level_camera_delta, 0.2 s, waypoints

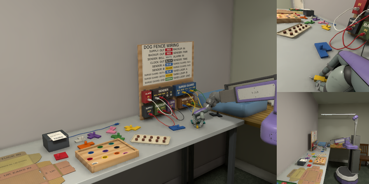R 374 611 1589, -12 86 -49, -96 3 28, 0, tips 16 37 122, 16 61 122, 7 32 76, -8 29 69, -17 30 61. Base. Camera 626, -1 22 97, 100 3 0

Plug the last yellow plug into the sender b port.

R499489499t500507498i501493499m500500498r500500498l501500500 B500500500
